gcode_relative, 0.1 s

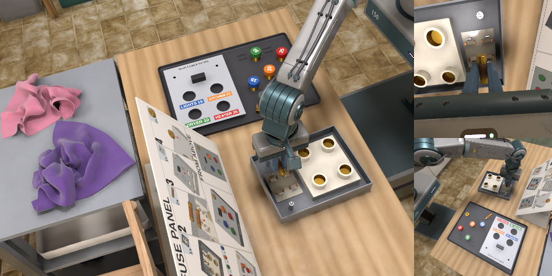R 663 313 84, 0 1 -100, 100 -5 0, 13. Camera 906 787 999, -11 -55 -83, -93 34 -11

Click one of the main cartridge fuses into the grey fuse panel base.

G91 G1 X2.8 Y4.4 Z-2.9 A-0.1 B0.2 C0.8 S0.0
